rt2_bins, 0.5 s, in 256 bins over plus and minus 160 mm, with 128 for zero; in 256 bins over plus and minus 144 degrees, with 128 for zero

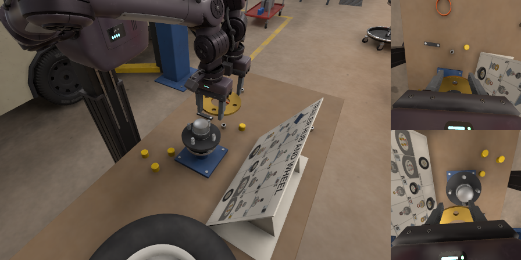R 472 -42 228, 0 0 -100, -100 0 0, 60. L 472 99 227, 0 1 -100, 100 1 0, 60. Base. Camera 708 -498 664, -38 59 -71, 86 51 -4

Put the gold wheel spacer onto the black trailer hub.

0 128 128 128 128 128 128 116 128 128 128 128 128 128 117 101 84 125
